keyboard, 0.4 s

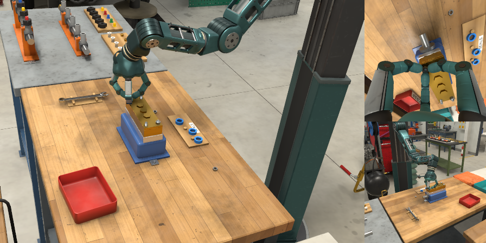R -100 689 1139, 5 100 0, 88 -5 -46, 14, tips 0 -16 135, 13 8 136, -12 7 136. Base. Camera 807, 5 55 83, 100 -9 0

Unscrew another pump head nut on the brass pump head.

> a1 s1 e51 index 1 1 1 middle -1 1 0
